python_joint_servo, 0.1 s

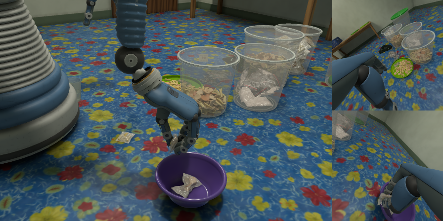R joints 60 27 0 68 0 40 23, 432 -644 142, 0 1 -100, 74 -67 -1, 1, tips 26 53 197, 36 80 200, 8 79 199, -22 81 194. L joints 86 3 37 108 27 68 -39, 503 16 406, 0 0 -100, -100 0 0, 154, tips 26 17 196, 37 -167 198, 7 -168 200, -22 -169 194. Torso joints 68. Camera -35 -1237 679, 50 71 -49, 82 -57 1
right.servo_j([1.041, 0.463, 0.003, 1.185, -0.001, 0.701, 0.398])
right.gripper.move(0.001)
right.move_thumb(0.026, 0.053, 0.197)
right.move_index(0.036, 0.080, 0.200)
right.move_middle(0.008, 0.079, 0.199)
right.move_ring(-0.022, 0.081, 0.194)
left.servo_j([1.499, 0.050, 0.643, 1.890, 0.474, 1.179, -0.684])
left.gripper.move(0.154)
left.move_thumb(0.026, 0.017, 0.196)
left.move_index(0.037, -0.167, 0.198)
left.move_middle(0.007, -0.168, 0.200)
left.move_ring(-0.022, -0.169, 0.194)
torso.move(0.068)

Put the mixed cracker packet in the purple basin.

right.servo_j([0.914, 0.509, 0.037, 0.969, -0.045, 0.592, 0.461])
right.gripper.move(0.000)
right.move_thumb(0.027, 0.060, 0.195)
right.move_index(0.036, 0.074, 0.198)
right.move_middle(0.008, 0.077, 0.198)
left.servo_j([1.499, 0.050, 0.643, 1.890, 0.475, 1.178, -0.684])
